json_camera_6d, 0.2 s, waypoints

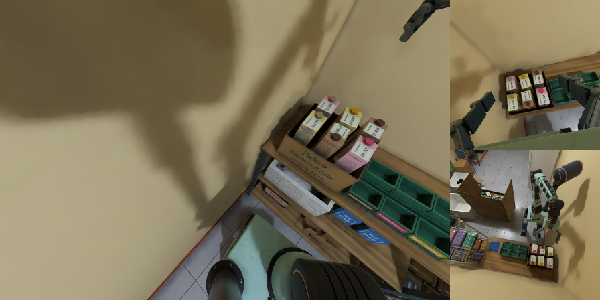R 400 -175 278, 43 -3 90, 75 56 -34, 138. Base. Head 40 58. Camera 648, 0 -52 -85
{"arm": {"position": [0.400, -0.175, 0.278], "rotation": [0.495, -0.826, -0.269, 0.753, 0.562, -0.341], "gripper": 0.138}, "base": [0.000, 0.000, 0.000], "head": [0.701, 1.020]}

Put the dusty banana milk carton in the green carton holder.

{"arm": {"position": [0.400, -0.155, 0.310], "rotation": [0.488, -0.831, -0.267, 0.758, 0.555, -0.342], "gripper": 0.138}, "base": [0.000, 0.000, 0.000], "head": [0.701, 1.017]}
